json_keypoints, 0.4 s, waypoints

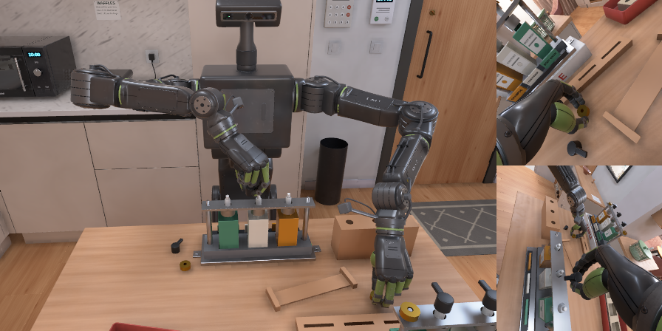R 432 -2 216, -1 0 -100, 53 85 -1, 15, tips 15 29 124, 24 59 125, 7 60 125, -10 43 56, -22 41 51. L 582 280 21, 0 -1 -100, -99 15 0, 24, tips 15 -27 125, 24 -66 125, 6 -67 125, -10 -40 66, -21 -39 60. Base. Camera 1160 -41 664, -88 4 -47, 4 100 0
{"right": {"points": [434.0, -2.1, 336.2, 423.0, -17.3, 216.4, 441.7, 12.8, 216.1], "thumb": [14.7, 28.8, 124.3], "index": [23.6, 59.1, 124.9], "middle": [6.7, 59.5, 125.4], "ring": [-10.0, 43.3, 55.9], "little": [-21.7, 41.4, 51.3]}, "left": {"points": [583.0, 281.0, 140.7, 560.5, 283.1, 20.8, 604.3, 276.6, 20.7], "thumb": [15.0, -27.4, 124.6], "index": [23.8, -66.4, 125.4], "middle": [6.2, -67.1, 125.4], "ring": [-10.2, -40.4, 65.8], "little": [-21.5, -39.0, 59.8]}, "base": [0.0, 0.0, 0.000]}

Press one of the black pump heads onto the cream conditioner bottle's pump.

{"right": {"points": [433.8, -2.1, 336.3, 426.7, -10.9, 216.4, 437.4, 6.5, 216.2], "thumb": [16.7, 42.8, 120.3], "index": [21.7, 52.0, 122.1], "middle": [6.1, 52.7, 122.4], "ring": [-10.2, 43.2, 55.5], "little": [-21.2, 41.4, 51.3]}, "left": {"points": [582.3, 281.1, 138.1, 569.4, 281.8, 18.1, 594.4, 278.2, 18.1], "thumb": [16.3, -43.0, 119.7], "index": [22.9, -58.6, 123.5], "middle": [6.2, -59.1, 122.4], "ring": [-10.2, -40.4, 63.3], "little": [-21.0, -39.0, 57.3]}}
